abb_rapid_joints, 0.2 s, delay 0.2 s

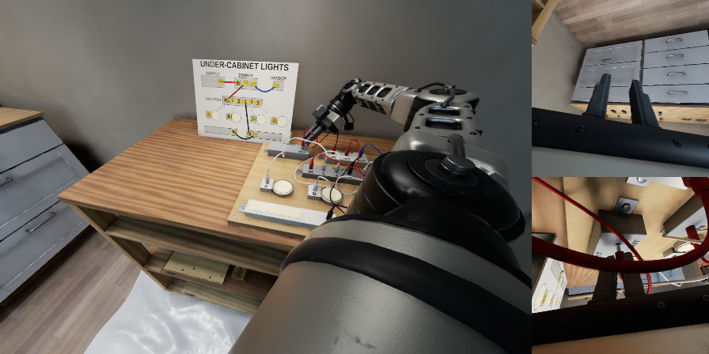R joints 92 96 -101 55 -41 89 81, 323 -604 82, 39 57 -72, -82 57 0, 10. L joints 131 69 -112 92 -86 72 17, 531 399 257, 58 -5 -82, 8 100 0, 26. Torso joints 398. Base. Head -52 41. Camera 92 -66 399, 46 -60 -66, -79 -61 0
T_ROB_R: MoveAbsJ [92.0,96.1,-100.9,55.4,-41.5,89.0,80.5], vmax, fine, tool0;
T_ROB_R: g_MoveTo 10.2;
T_ROB_L: MoveAbsJ [130.6,69.3,-112.4,92.2,-86.1,71.6,17.4], vmax, fine, tool0;
T_ROB_L: g_MoveTo 25.6;
Set_torso [398.2];
Set_base [0.0,0.0,0.0];
Set_head [-52.2,41.1];

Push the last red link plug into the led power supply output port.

T_ROB_R: MoveAbsJ [90.3,95.3,-103.4,54.3,-38.7,87.3,78.0], vmax, fine, tool0;
T_ROB_R: g_MoveTo 0.0;
T_ROB_L: MoveAbsJ [130.6,69.1,-112.4,92.1,-86.1,71.6,17.5], vmax, fine, tool0;
